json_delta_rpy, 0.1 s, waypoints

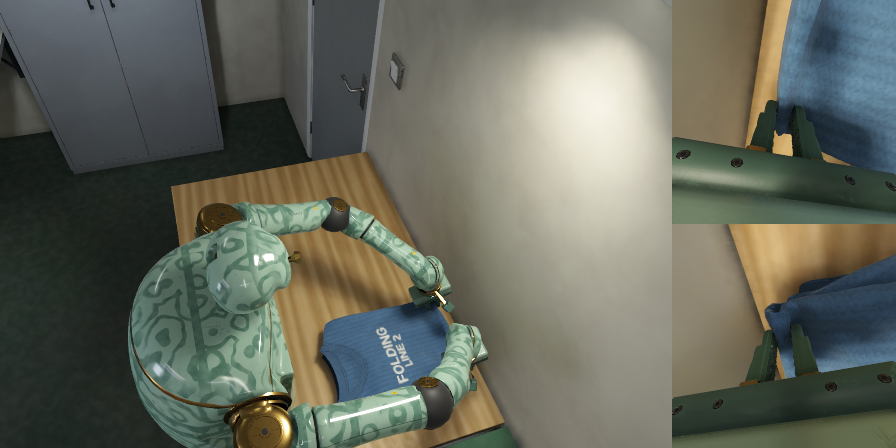R 612 -97 92, 30 0 -95, -95 1 -30, 18. L 610 111 91, 30 1 -95, -95 -2 -30, 18. Base. Camera 37 -512 1381, 23 59 -77, 95 -30 5

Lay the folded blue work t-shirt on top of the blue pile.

{"right": {"position": {"x": 5.4, "y": -0.5, "z": -0.6}, "rotation": {"roll": -0.1, "pitch": -3.4, "yaw": 0.0}}, "left": {"position": {"x": 6.1, "y": 1.0, "z": -0.9}, "rotation": {"roll": -0.1, "pitch": -2.9, "yaw": 0.0}}, "base": {"forward": -0.1, "left": 0.3, "turn_left": 0.0}}
